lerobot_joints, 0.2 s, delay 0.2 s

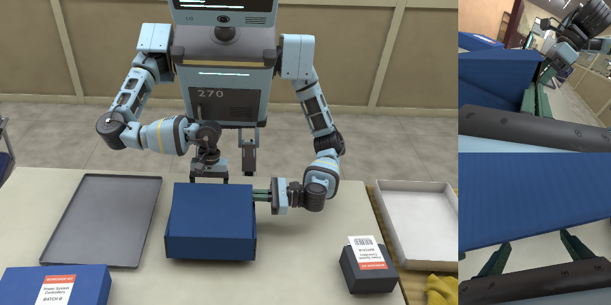R joints 95 19 -80 108 55 -97 84, 472 -26 92, 28 1 -96, 0 -100 -1, 90. L joints 46 28 -24 91 121 -67 -72, 487 97 116, 3 -100 1, -98 -3 18, 3. Torso joints 400. Base. Camera 1314 71 934, -78 -3 -62, -5 100 1
{"right_j1.pos": 95.1, "right_j2.pos": 18.7, "right_j3.pos": -80.0, "right_j4.pos": 108.4, "right_j5.pos": 54.7, "right_j6.pos": -96.9, "right_j7.pos": 84.1, "right_grip.pos": 82, "left_j1.pos": 46.4, "left_j2.pos": 28.5, "left_j3.pos": -23.6, "left_j4.pos": 90.6, "left_j5.pos": 120.9, "left_j6.pos": -67.3, "left_j7.pos": -71.6, "left_grip.pos": 3, "t1.pos": 400.4, "forward.pos": 0.0, "left.pos": 0.0, "turn_left.pos": 0.0}

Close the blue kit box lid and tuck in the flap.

{"right_j1.pos": 94.7, "right_j2.pos": 18.9, "right_j3.pos": -80.3, "right_j4.pos": 108.5, "right_j5.pos": 54.7, "right_j6.pos": -96.6, "right_j7.pos": 83.7, "right_grip.pos": 82, "left_j1.pos": 55.4, "left_j2.pos": 34.6, "left_j3.pos": -31.6, "left_j4.pos": 95.9, "left_j5.pos": 108.7, "left_j6.pos": -68.2, "left_j7.pos": -58.0, "left_grip.pos": 0, "t1.pos": 400.0, "forward.pos": 0.0, "left.pos": 0.0, "turn_left.pos": 0.0}
